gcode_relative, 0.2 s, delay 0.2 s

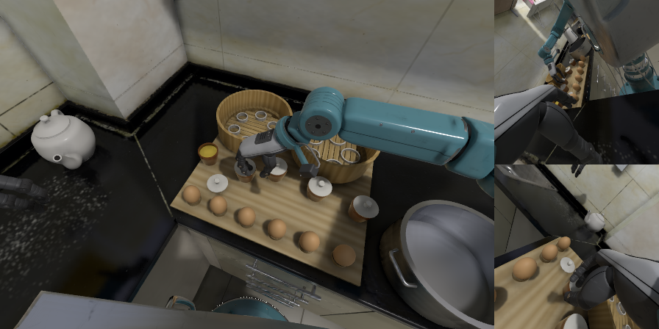R 444 20 92, 0 -1 -100, 18 98 -1, 20, tips 15 29 125, 21 64 125, 4 64 125. L 241 412 211, 0 0 -100, -37 93 0, 96, tips 15 12 123, 21 -106 124, 4 -106 125. Base. Head 6 54. Camera 148 8 534, 58 6 -81, 11 -99 0

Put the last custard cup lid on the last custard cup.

T1 G91 G1 X0.1 Y33.8 Z-8.5 A0.0 B0.0 C0.0 S19.3
